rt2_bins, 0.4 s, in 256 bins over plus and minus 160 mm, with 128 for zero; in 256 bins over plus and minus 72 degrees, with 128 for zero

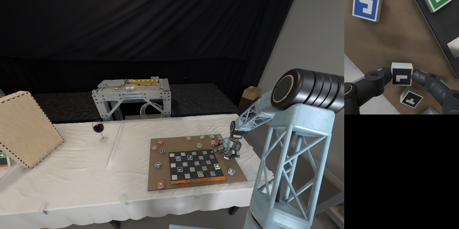R 641 -159 792, 0 0 -100, 45 89 0, 28, tips 0 -27 175, 30 107 171, 0 25 178, -30 112 167. Base. Head 5 35. Camera 28 210 1584, 81 6 -58, 8 -100 0

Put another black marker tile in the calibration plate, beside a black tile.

0 131 165 148 128 128 79 233 128 128 128 128 128 128 128 128 128 128 120 132 128 128 128 128 128
